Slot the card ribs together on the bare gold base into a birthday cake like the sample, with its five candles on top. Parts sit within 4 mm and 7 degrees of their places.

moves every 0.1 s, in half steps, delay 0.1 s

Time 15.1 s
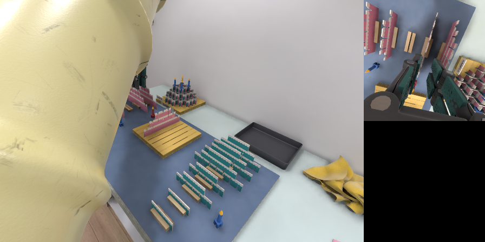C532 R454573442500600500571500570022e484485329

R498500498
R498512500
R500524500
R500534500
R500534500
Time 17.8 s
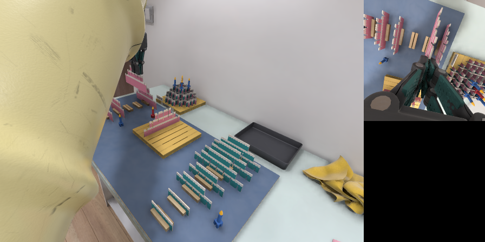C532 R454557441500600500571500570001e482480326

R501486494500506500500
R507472485500512500500
R514452473500520500500
R521442464500528500500
R524450458500532500500e520444459
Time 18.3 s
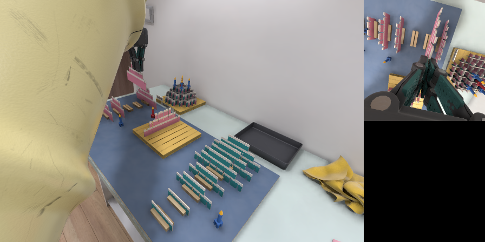C532 R456551438500600500578500563001e483474323

R524470456500536500500e522448460
R524488456500536500500
R525496454500536500500
R525498454500536500500
R525498454500536500500
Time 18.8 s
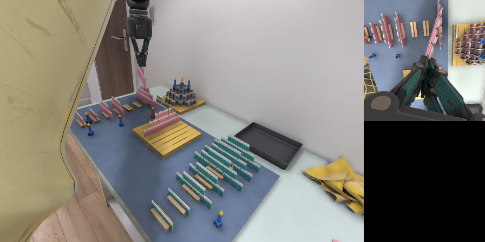C532 R463544426500600501594500534001e488459311

R529498455498536500500
R527498455498536500500
R524498456500536500500
R522498456500536500500
R522498456500534498500
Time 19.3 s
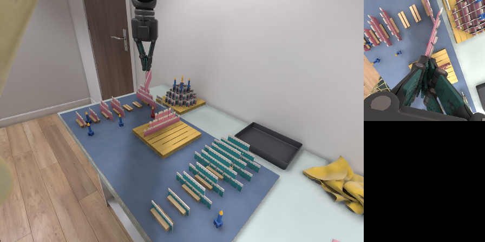C532 R470544414500600502600500499001e489449301

R524500456500534498500
R525498454498536500500
R525498454498536500500
R524498456500536500500
R524500456500536500500
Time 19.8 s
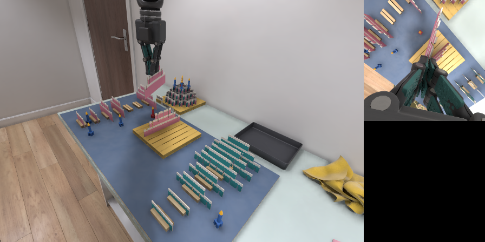C532 R477544402501600502594500466001e486440290

R525502454500536498500e489478467
R524510456500534498500e488480471
R524530458498532500500
R521552464498530500500
R516574475500522498500
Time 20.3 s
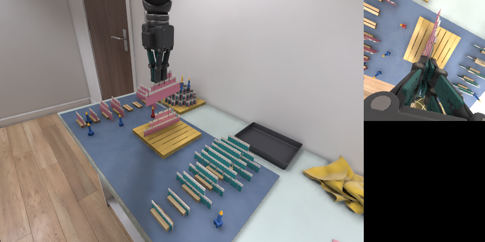C532 R485549388501600502576500434001e482434283

R508586483500512500500
R502588490
R503582497500502500500
R498560500
R498534502
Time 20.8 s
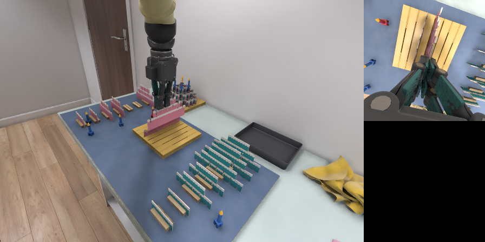C532 R487570385502600501569500428001e481439290

R498514500
R500504498
hold
hold
R500504498
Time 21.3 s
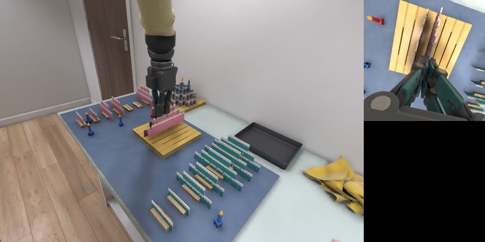C532 R487575385502600502569500428001e481441292

R500510498500498500500
R500512498
R498510498
R497506497
R497504497
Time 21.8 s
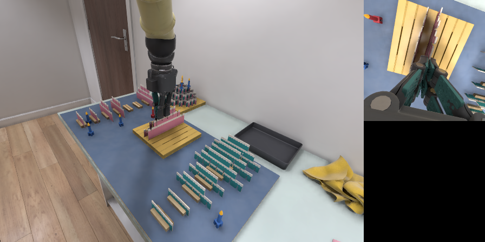C532 R487577385502600502570500429001e481442293

R500506500
R502510502498500502500
R503512503497500503500
R502512500
R500508500
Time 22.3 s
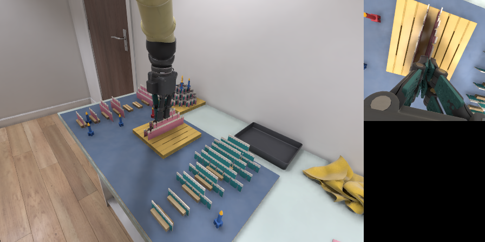C532 R487580385500600500570500428001e483443295

R500504500
R500502500
hold
hold
R500500500498500500514
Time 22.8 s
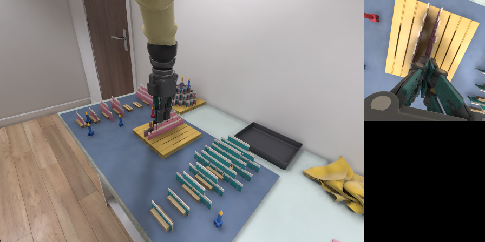C532 R487581385500600500570500429001e483444296

R500500500498500500503
hold
hold
hold
hold
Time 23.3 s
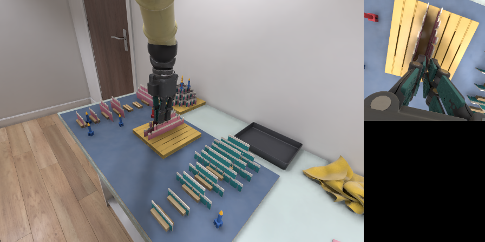C532 R487581385500600500570500428008e483444296

hold
R500486500
R498470502
R497446505500496500500
R495430513500490500514e511480472
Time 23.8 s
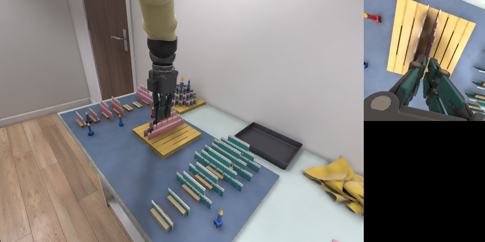C532 R487576386500600500570500429008e483443294

R489432528500482500500
R487446540500472500500
R483470549500468500500
R482490551500466500500
R484500552500464500500
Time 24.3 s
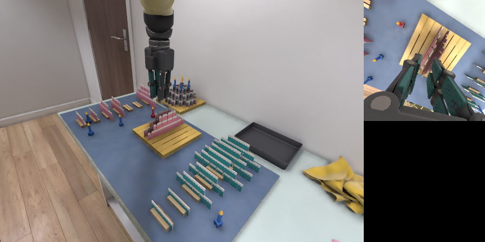C532 R483562395500600500585499447022e486441292

R482502551500464502500
R482500551502464502500
R480500551502464500500
R480500551502464500500
R480502553500464500500
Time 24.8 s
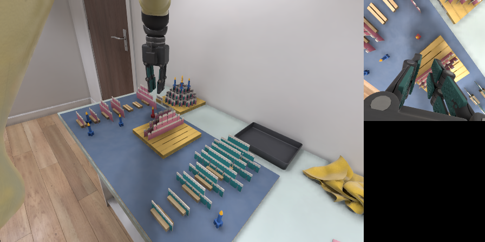C532 R478562409500600500598500479022e490450302

R480500553502464500500
R482502551502466500500
R481500549500466500500
R482500551500464500500
R480502553502464500500
